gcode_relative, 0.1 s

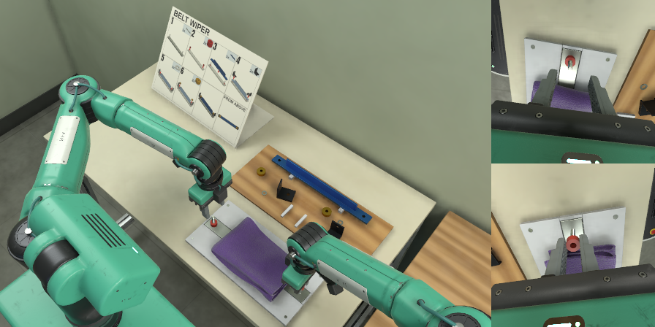R 449 -147 55, 0 0 -100, -100 -2 0, 19. L 454 156 87, 1 0 -100, 100 0 1, 46. Base. Camera 20 -370 1131, 45 42 -79, 67 -74 -1

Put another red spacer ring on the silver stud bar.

T1 G91 G1 X0.5 Y-0.5 Z-9.4 A0.0 B0.0 C0.0 S0.0
T2 G91 G1 X16.6 Y-0.8 Z3.1
